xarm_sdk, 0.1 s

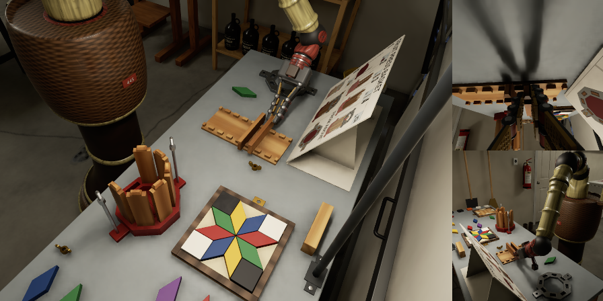R 662 160 47, -1 -76 -65, 100 -1 0, 11. Base. Camera 908 -548 719, -33 57 -75, 84 53 3
arm.set_servo_cartesian([661.9, 159.6, 46.7, 179.8, 49.3, 89.1])
arm.set_gripper_position(73)
base.move(0.0, 0.0, 0.0)

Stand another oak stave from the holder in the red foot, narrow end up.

arm.set_servo_cartesian([661.0, 158.0, 71.9, 178.3, 49.5, 87.4])
arm.set_gripper_position(0)
base.move(-0.1, 0.1, 0.0)
